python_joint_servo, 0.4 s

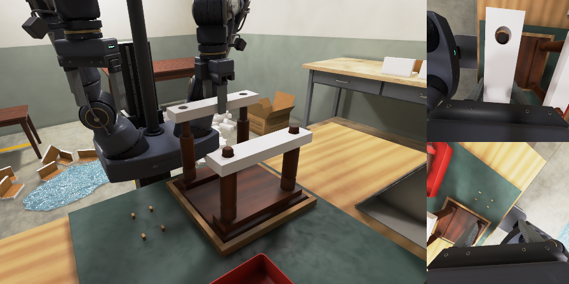R joints -71 11 -67 85 -9 91 55, 395 -236 311, 0 0 -100, -78 -62 0, 90. L joints -22 26 20 84 -24 86 -45, 414 33 251, 0 1 -100, 100 -1 0, 54. Torso joints 523. Base. Camera 953 -308 458, -77 47 -44, 54 84 -3
right.servo_j([-1.234, 0.197, -1.173, 1.492, -0.164, 1.593, 0.961])
right.gripper.move(0.090)
left.servo_j([-0.384, 0.447, 0.346, 1.474, -0.416, 1.501, -0.778])
left.gripper.move(0.054)
torso.move(0.523)
base.move(0.000, 0.000, 0.000)

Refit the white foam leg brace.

right.servo_j([-1.235, 0.199, -1.171, 1.492, -0.163, 1.593, 0.964])
left.servo_j([-0.381, 0.448, 0.345, 1.478, -0.418, 1.494, -0.780])
left.gripper.move(0.050)
